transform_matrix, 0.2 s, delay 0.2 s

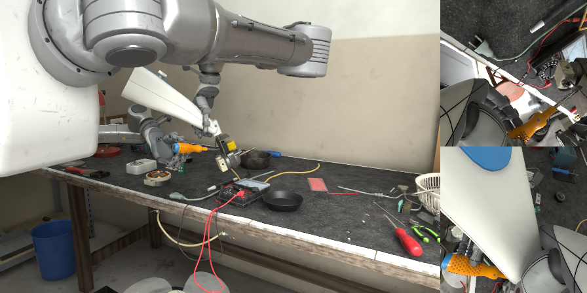R 571 -15 216, -30 -37 -88, 46 75 -48, 9, tips 17 39 131, 26 67 134, 7 61 131, -10 74 130. L 512 15 173, -18 -97 17, 13 15 98, 18, tips 15 -32 134, 24 -65 135, 6 -67 135, -11 -65 131. Camera -220 -582 389, 82 53 -22, 54 -84 -1
right matrix: -0.836 0.457 -0.303 0.571 0.545 0.751 -0.372 -0.015 0.057 -0.477 -0.877 0.216; gripper: 0.009; thumb: 0.017 0.039 0.131; index: 0.026 0.067 0.134; middle: 0.007 0.061 0.131; ring: -0.010 0.074 0.130
left matrix: 0.976 0.129 -0.176 0.512 -0.194 0.146 -0.970 0.015 -0.099 0.981 0.167 0.173; gripper: 0.018; thumb: 0.015 -0.032 0.134; index: 0.024 -0.065 0.135; middle: 0.006 -0.067 0.135; ring: -0.011 -0.065 0.131

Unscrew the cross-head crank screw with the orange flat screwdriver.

right matrix: -0.830 0.476 -0.291 0.571 0.557 0.747 -0.364 -0.014 0.044 -0.464 -0.885 0.219; gripper: 0.000; thumb: 0.009 0.067 0.120; index: 0.025 0.058 0.132; middle: 0.007 0.056 0.129; ring: -0.010 0.062 0.126
left matrix: 0.989 0.144 -0.030 0.509 -0.060 0.203 -0.977 0.001 -0.135 0.968 0.209 0.178; gripper: 0.004; thumb: 0.008 -0.069 0.118; index: 0.022 -0.047 0.128; middle: 0.006 -0.053 0.128; ring: -0.011 -0.061 0.129
